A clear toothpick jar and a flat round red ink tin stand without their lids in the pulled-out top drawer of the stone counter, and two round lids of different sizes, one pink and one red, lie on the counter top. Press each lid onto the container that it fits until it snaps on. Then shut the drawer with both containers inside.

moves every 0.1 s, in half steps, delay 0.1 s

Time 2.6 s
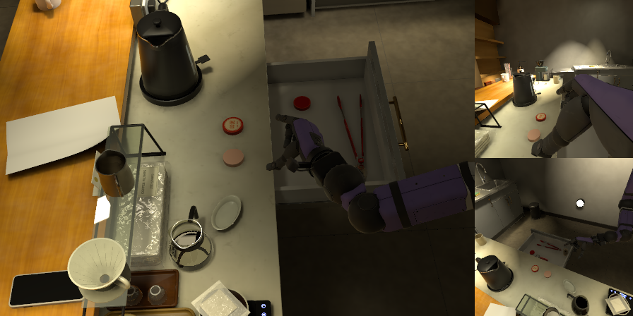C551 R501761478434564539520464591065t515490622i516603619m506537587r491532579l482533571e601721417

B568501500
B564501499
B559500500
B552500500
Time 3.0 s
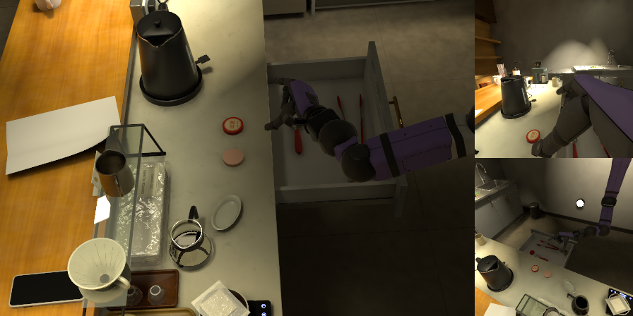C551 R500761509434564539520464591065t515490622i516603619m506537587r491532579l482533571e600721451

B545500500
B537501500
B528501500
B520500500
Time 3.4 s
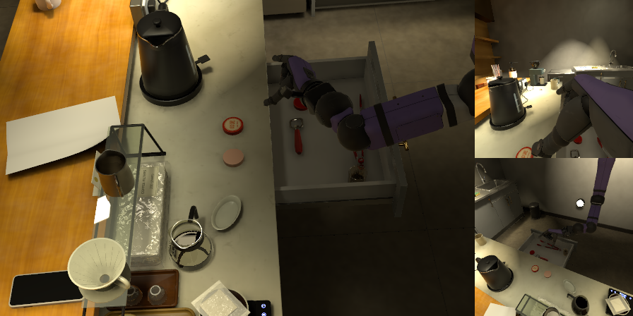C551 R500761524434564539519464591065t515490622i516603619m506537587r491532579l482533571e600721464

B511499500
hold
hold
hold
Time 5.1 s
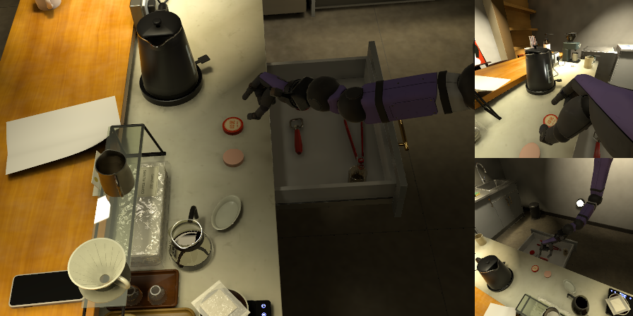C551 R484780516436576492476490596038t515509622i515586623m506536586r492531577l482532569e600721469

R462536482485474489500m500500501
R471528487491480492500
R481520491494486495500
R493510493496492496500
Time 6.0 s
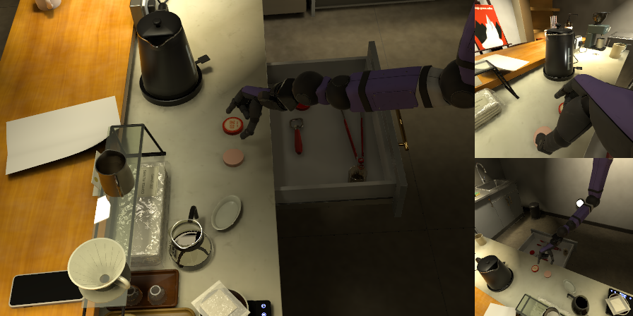C551 R478786512444579476460500592047t515502622i515593622m506536587r492531578l482532570e593721471

R500504500
R500518500e500518500
R500534500e501536499
R501548499e501548499
R500548500e500546500
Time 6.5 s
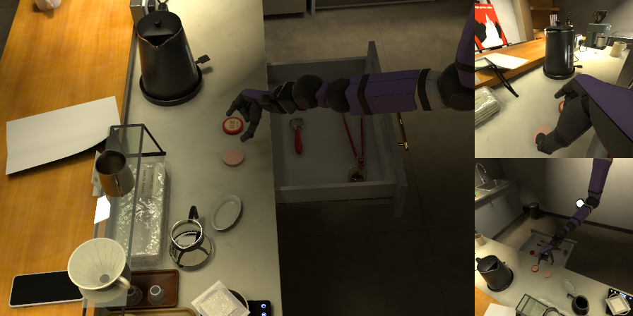C551 R478790512444579476460500592047t515502622i515593622m506536587r492531578l482532570e593724471

R500544500e500544500
R500528500e503536500
hold
hold
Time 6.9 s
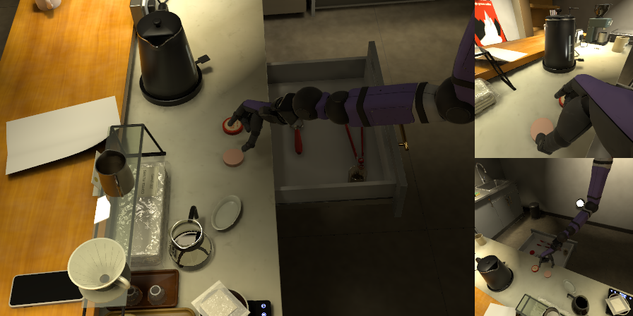C551 R478799512444579476460500592047t515502622i515593622m506536587r492531578l482532570e593733471

hold
hold
hold
R493514493501500499500
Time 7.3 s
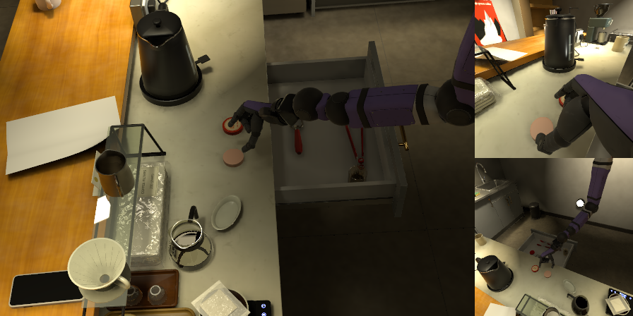C551 R478799512444579476460500592047t515502622i515593622m506536587r492531578l482532570e593734471

R488528486503500494500
R485544481503500494500
R488550481503500494500
R491550486
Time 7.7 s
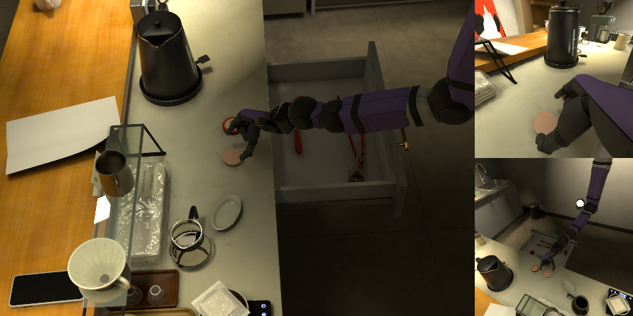C551 R476805509446581477460500592047t515502622i515593622m506536587r492531578l482532570e590733472

R494540492
R497530497501500499500
R500522497
hold
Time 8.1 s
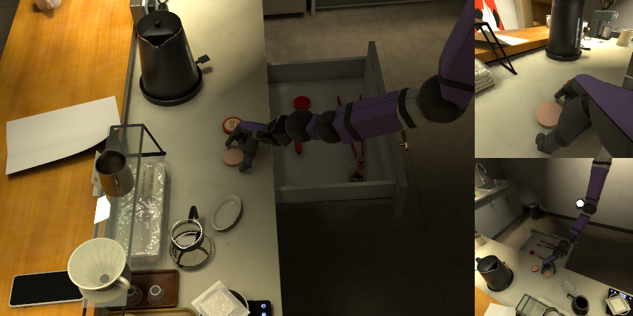C551 R475813508447582477460500592047t515502622i515593622m506536587r492531578l482532570e585733473

hold
R501504499
Rt498500500
Rt498504501i500496501
R500502500t498512500i500489501
R500500500i499489501
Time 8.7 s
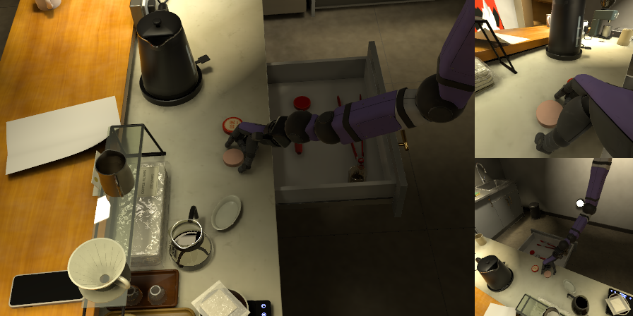C551 R475813508447582477460500592046t517502622i515591622m506536587r492531578l482532570e584733473

Ri500489501
Rt498508500i500492500
Ri500494500
Rt499502501i500502500
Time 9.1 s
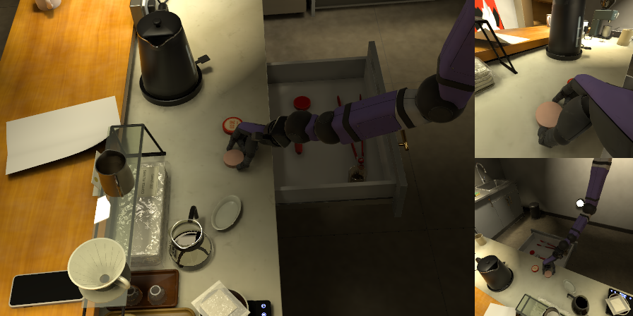C551 R475813508447582477460500592030t516512622i515578623m507536587r492531578l482532570e584733473

Rt499499500i500498500m500500499r500500499
Rt499504499i501493500m500498496r500499496l501499497
Rl502499496
Rt499509499i501489499m500498496r500499496
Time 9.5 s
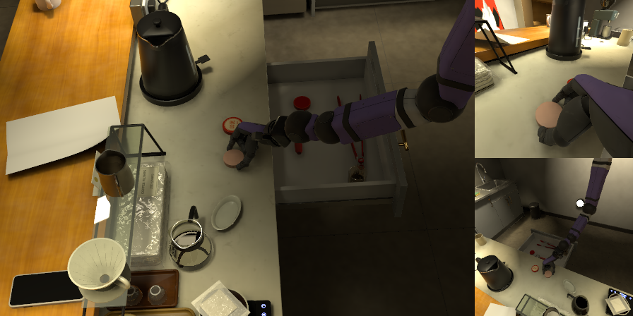C551 R475813508447582477460500592029t517512622i515577623m507535584r492531577l482532569e584733473

Rt499510499m500498496r500499496l502500496
R500500500t499509499i500489499m500498496r500499496l501499496
R501494499m500499496r500499496l501499496
R506488500m500499496r500499496l501499496
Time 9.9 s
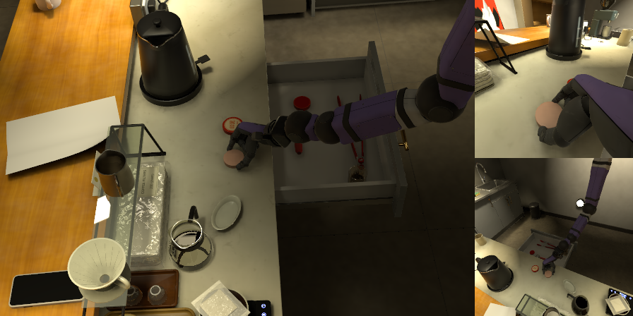C551 R475813508447582477460500592027t516513622i515576623m507533580r492530572l483531563e584733473

R520484502500496500500m500499496r500499496
R537482507500490500500m500499496r500499496l500500497
R567482510500482500500m500499496r500499496
R588482513500476500500
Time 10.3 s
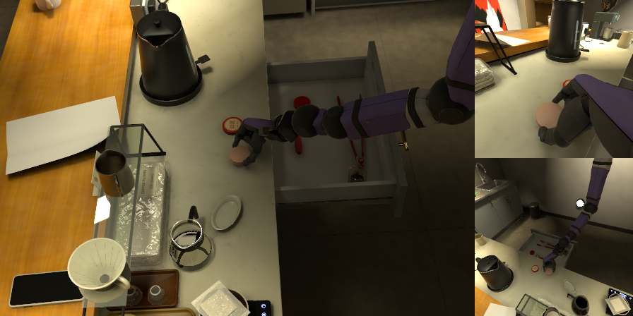C551 R480810508449582475456500590027t516513622i515576623m507532575r492529568l484530559e589733472

R603486515500474500500m500500497r500500496l500501499
R601492517500472500500
R600502518500472500500
R600510518500474500500t501509498m500501498r500500497l501501500
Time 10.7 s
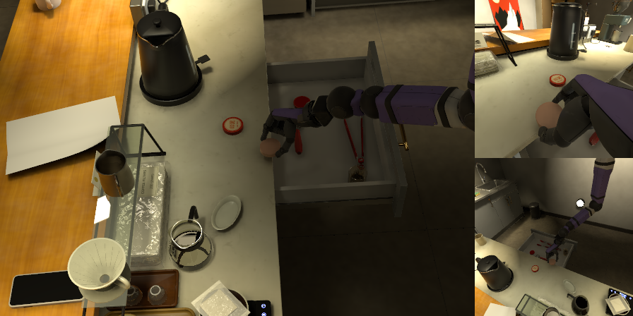C551 R500807511454582466440500580027t515513622i515576623m507532572r492528565l483531557e603734466

R600518518500476500500
R600526518500476500500
R599534520499474499500
R600540521499474499500
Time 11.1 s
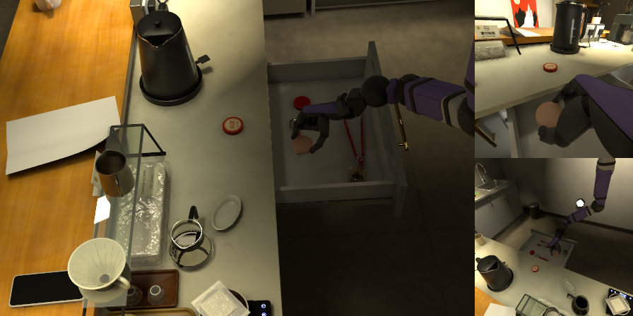C551 R521811515460582459428499569026t516514622i514577623m507533570r492528564l483531557e602734462

R600544521499476499500
R594544519499480499500
R579538515499482499500
R558530510499486499500
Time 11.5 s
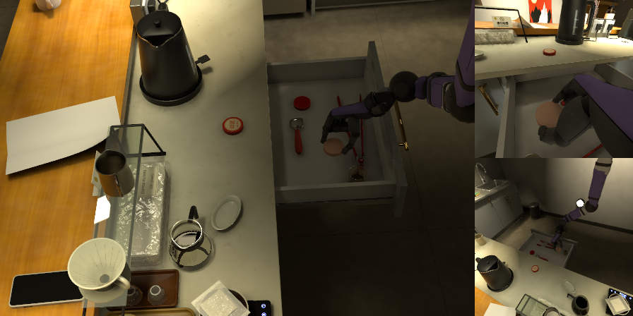C551 R540819518466582453418499557026t516514622i514577623m507533570r492528564l483531557e598734473

R537520507500490497500
R517510502
hold
hold
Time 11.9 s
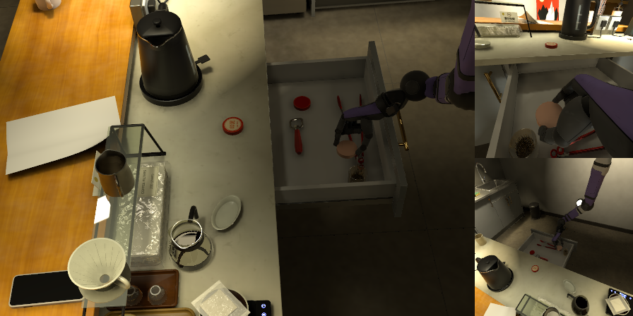C551 R547823519470582451415500552026t516514622i514577623m507533570r492528564l483531557e600733481

R504502487503500497500
R509504470507500495500
R513508450512500492500
R516512444517500491500
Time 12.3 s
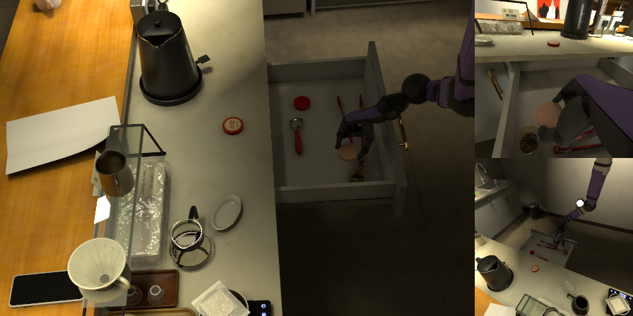C551 R548823515472584454415500552026t516514622i514577623m507533570r492528564l483531557e599734476

R513514447514500491500
R512514457511500491500t499508499
R509514473508500494500
R506514478506500497500
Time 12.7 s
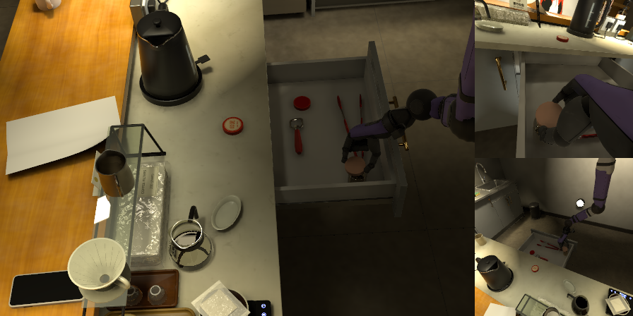C551 R551826506477590462415500552026t516513622i514577623m507533570r492528564l483531557e597733460

R504516490
R503514497501500499500
R502508504
R503504506
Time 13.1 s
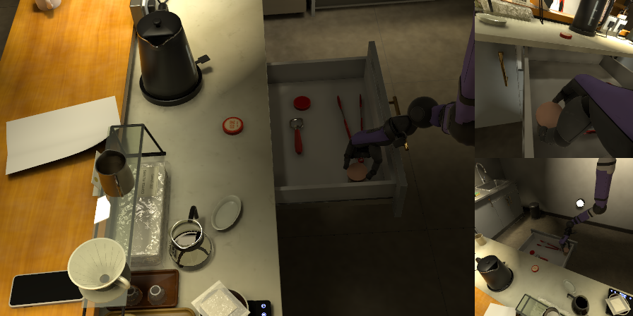C551 R552829504478591464415500552027t515513622i514577623m507533570r492528564l483531557e596733457

R505502507
R506500508499500501500
R505502510492500506500
R505508507485500511500
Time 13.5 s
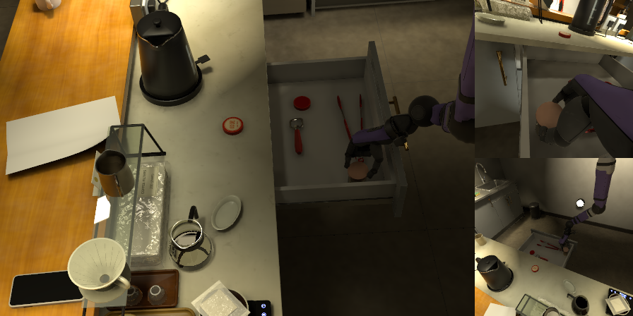C551 R553829505477590463415500552027t515513622i514577623m507533570r492528564l483531557e596733459

R505510507481500512500
R503510503479500511500
R502508504486500506500
R501506501494500503500
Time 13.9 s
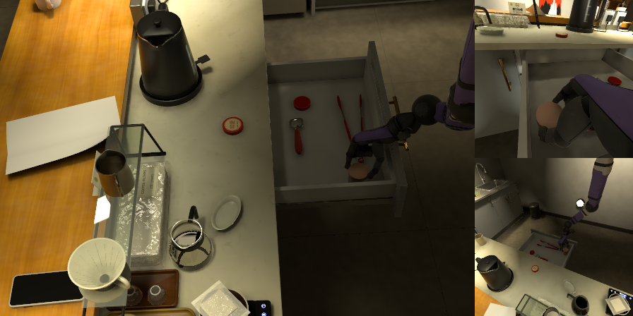C551 R553831506470582452415500553027t516513622i514577623m507533570r492528564l483531557e600734474

hold
hold
Rt500506499i501492500
R499502499t500502500i500497500r500500499l500500501
Rt500499500i500501500r500500501l500500501
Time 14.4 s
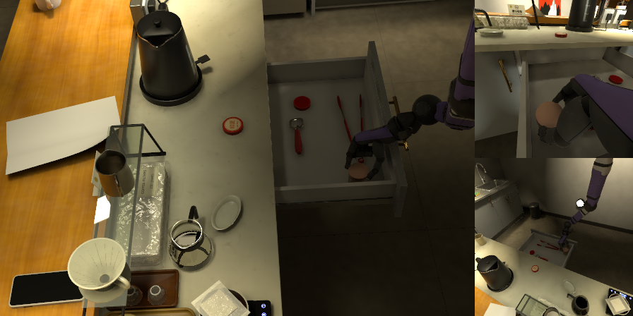C551 R553831506470582451415500553027t516513622i515577623m507533570r492528564l483531557e600734475

Rt500498500i500502500r499500500l501500500
Rt500497500i500503500r500500499l501500500
Rt500495500i500504500r500500499
Rt499491500i500511499m500501508r500501505l500500506
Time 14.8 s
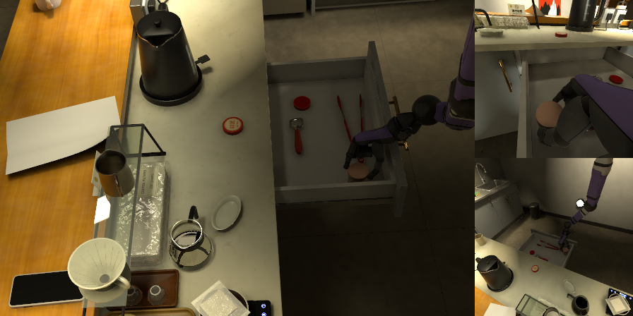C551 R553832506470582451415500553031t517511622i514580623m507533570r492528565l483531556e600734475

Rt499494500m500501511r499501506
Rm500502511l499501510
Rt499500500m499503508r499502508l499500505
Rm499502506
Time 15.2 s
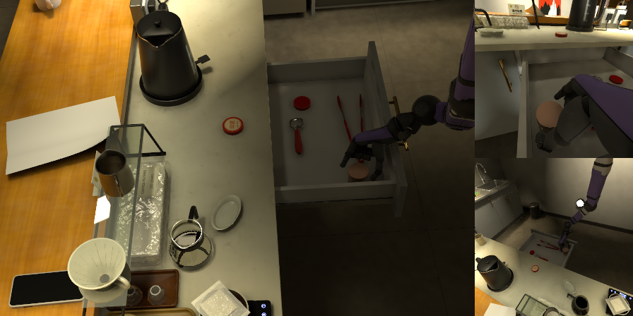C551 R553832506470582451415500553044t516504622i515590622m507535582r492530572l482531565e600734475

R500496500m500502505l500501502
R503490500i501500500m500501503r500501503l500501505
R515482498
R525478496
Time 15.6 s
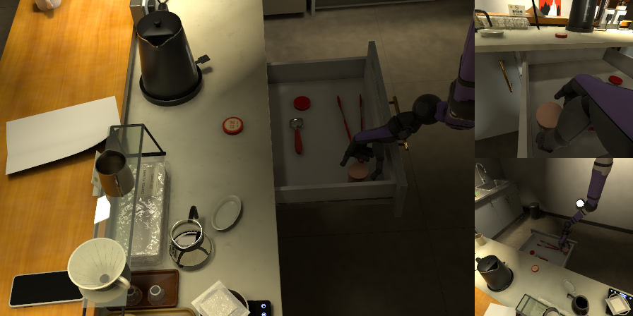C551 R553830506470582451415500553045t515504622i515591622m506536586r491531577l482532568e600734474

R521484498
hold
hold
R500500500
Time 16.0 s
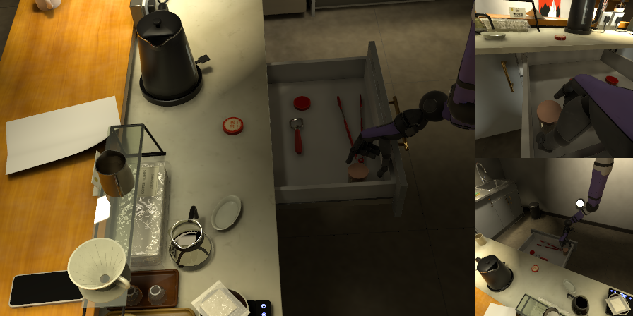C551 R557828506470582451415500553045t515504622i516591622m506536586r491531578l482532570e599734472

Ri505493501
Ri506483502
Ri506492502
Ri503492501
Ri500489500
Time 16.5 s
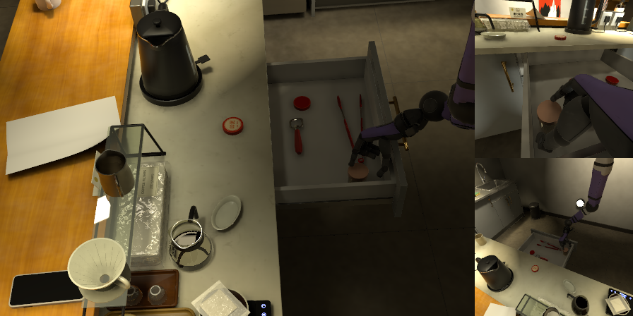C551 R557828506470582451415500553039t515504622i521579624m506536586r491531578l482532570e599734472

Ri500487500
Ri499487499
Ri499489498
hold
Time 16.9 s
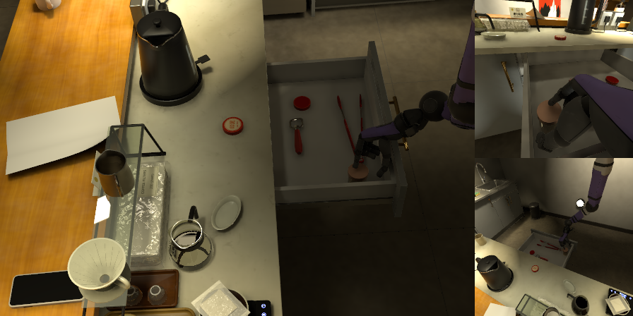C551 R557828506470582451415500553033t515504622i522567623m506536586r491531578l482532570e599734472

hold
Ri500498500
Ri500498500
Ri500499500
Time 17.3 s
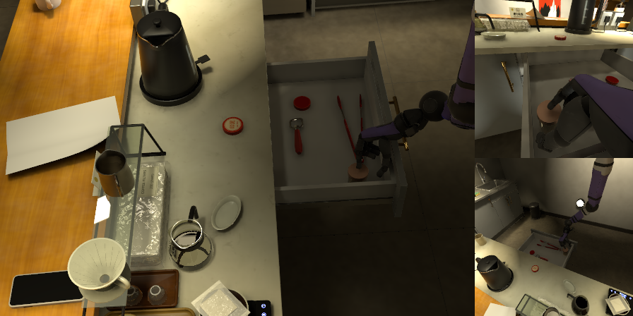C551 R557828506470582451415500553029t515504622i521559622m506536586r491531578l482532570e599734472

R500502500
R499508501i500501500
R496516502
R497516503
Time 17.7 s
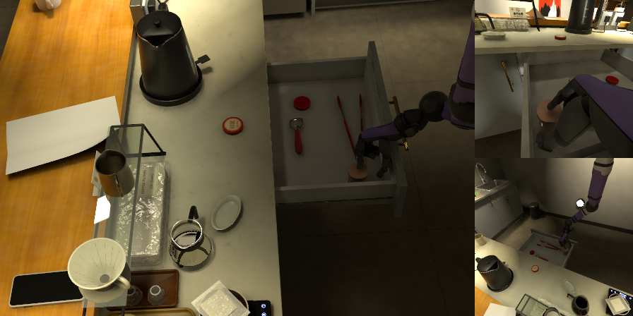C551 R557828506470582451415500553028t515504622i521558622m506536586r491531578l482532570e600734472

R499514501
R501516501
R503518500i500504501
R504520498i499507501
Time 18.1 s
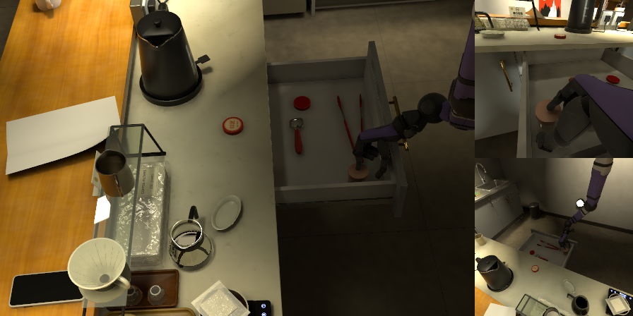C551 R556830507469582451415499552027t515504622i522556621m506536586r491531578l482532570e601734475

R504522498i498509502
Ri497511502
R503522497i497513502
Ri497515502
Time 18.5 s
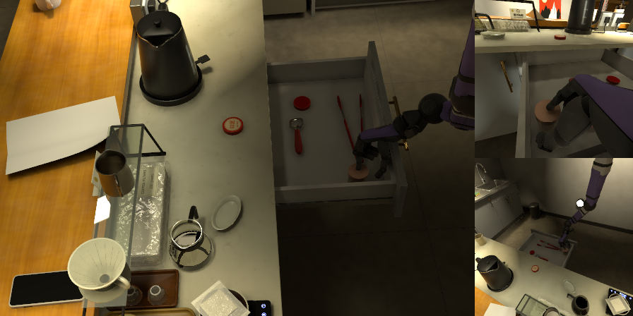C551 R556830507468581451415498552027t515504622i522556621m506536586r491531578l482532570e601733477

Ri496515502
R501524499
Ri496513502
R500528500i496512502
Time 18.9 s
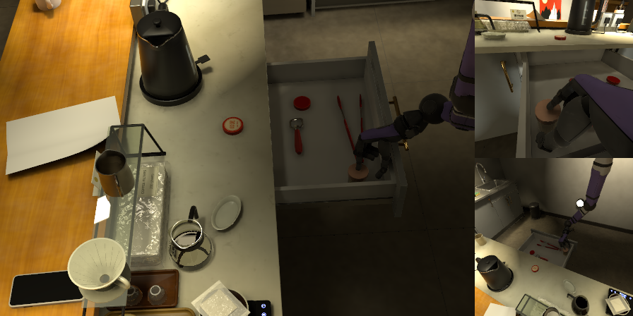C551 R556830507468581451415497552028t515504622i522557622m506536586r491531578l482532570e602733477

Ri496511502
R503526500i496510502
R503514497i496510502
R501500496i496509502
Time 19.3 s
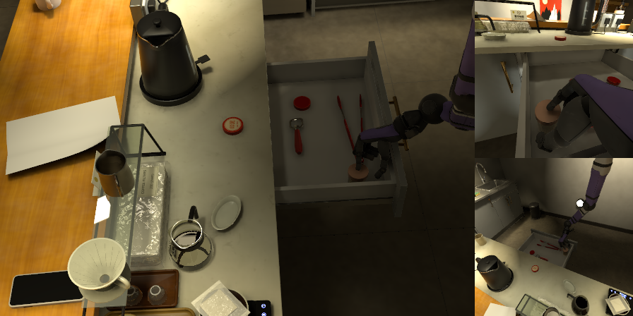C551 R556830507467581451415497552027t515504622i522556621m506536586r491531578l482532570e602733478

R501492496
R503486497i498505501
R503488497i501499500
Ri503495499
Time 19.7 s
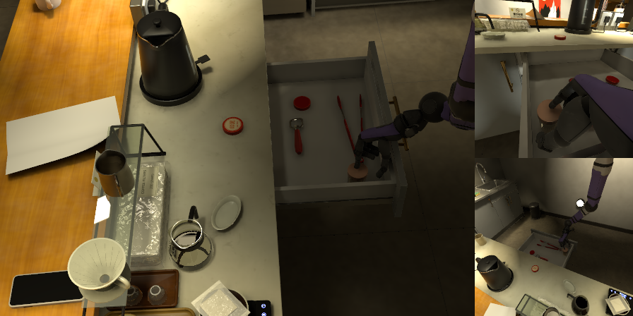C551 R556828506469582451415499553031t515504622i518564623m506536586r491531578l482532570e600734473

hold
R500500500
R497498500t500508500i498514502
R485492508499502501500t500502500i495530501
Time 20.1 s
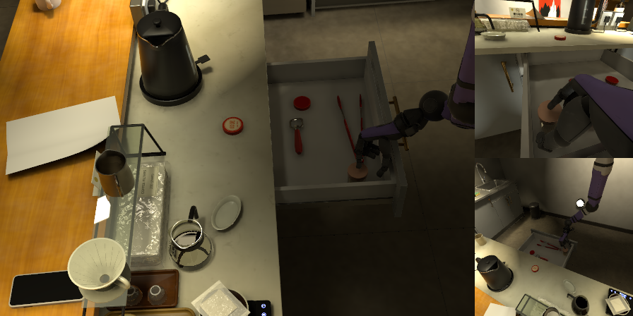C551 R557828506470582451415500553029t515504622i521559622m506536586r491531578l482532570e599734472

R467482516496506504500
R445470528493510505500i496517499
R427462536492514506500
R413456542490516507500
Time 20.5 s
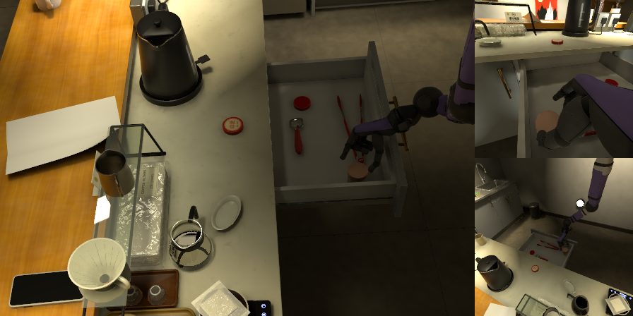C551 R549823510466580450418500557041t515507622i516588622m506536586r491531578l482532570e599734472

R407456545492516509500
R401456545492518509500
R399460545492518509500
R399462545493518507500
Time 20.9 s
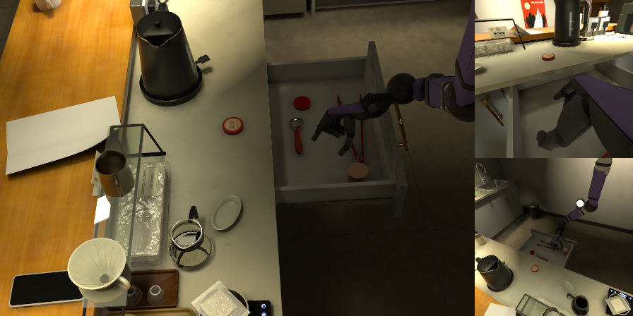C551 R532815517458575449423500564041t515506622i515589622m506536586r491531578l482532570e598734474

R399464548496518507500
R399468545497518506500
R399472545499518504500
R396476546500516503500
